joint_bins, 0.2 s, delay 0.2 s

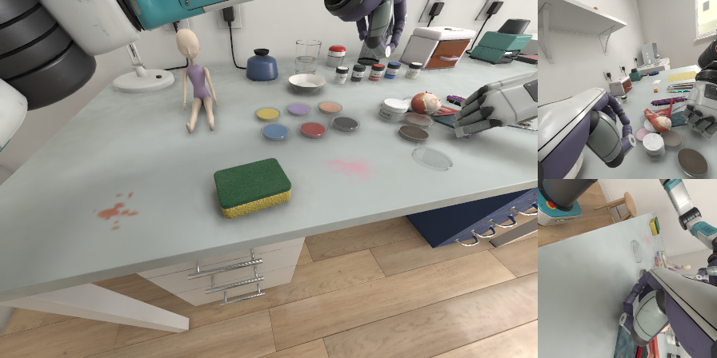R joints -4 74 54 101 117 -93 -93, 473 -472 -2, 47 -2 -88, -3 100 -4, 0, tips 17 42 103, 20 51 101, 7 33 76, -8 29 69, -17 31 61. L joints 127 -1 -84 77 93 -37 38, 582 -323 126, -14 -52 -84, -61 71 -34, 0, tips 17 -40 104, 20 -52 101, 7 -34 78, -8 -30 71, -17 -31 63. Torso joints 64. Camera 243 -17 209, 67 -15 -73, -21 -98 0

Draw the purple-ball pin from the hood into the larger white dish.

128 123 133 131 124 125 133 0 128 128 128 128 128 128 128 128 128 128 128 128 128 128 128 128 128 128 128 128 128 128 0 128 128 128 128 128 128 128 128 128 128 128 128 128 128 128 128
